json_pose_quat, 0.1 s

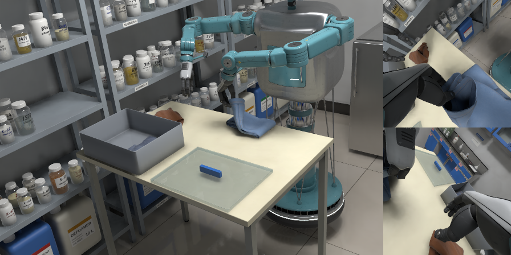R 473 -330 169, -3 -1 -100, 92 39 -3, 47, tips 15 16 125, 21 78 126, 4 78 126. L 430 -119 124, 0 36 -93, 1 93 36, 0, tips 17 -41 123, 17 -56 125, 4 -50 123. Base. Camera 1941 1020 953, -66 -61 -44, -63 76 -12
{"right": {"position": [0.473, -0.330, 0.169], "rotation": [0.009, -0.554, -0.832, 0.009], "gripper": 0.047, "thumb": [0.015, 0.016, 0.125], "index": [0.021, 0.078, 0.126], "middle": [0.004, 0.078, 0.126]}, "left": {"position": [0.430, -0.119, 0.124], "rotation": [0.000, -0.005, -0.983, -0.184], "gripper": 0.000, "thumb": [0.017, -0.041, 0.123], "index": [0.017, -0.056, 0.125], "middle": [0.004, -0.050, 0.123]}, "base": [0.000, 0.000, 0.000]}

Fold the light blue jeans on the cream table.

{"right": {"position": [0.478, -0.333, 0.170], "rotation": [0.005, -0.597, -0.802, 0.010], "gripper": 0.050, "thumb": [0.015, 0.014, 0.125], "index": [0.021, 0.080, 0.126], "middle": [0.004, 0.080, 0.126]}, "left": {"position": [0.430, -0.131, 0.105], "rotation": [-0.004, -0.004, -0.981, -0.193], "thumb": [0.019, -0.066, 0.111], "index": [0.020, -0.036, 0.117], "middle": [0.004, -0.045, 0.120]}}
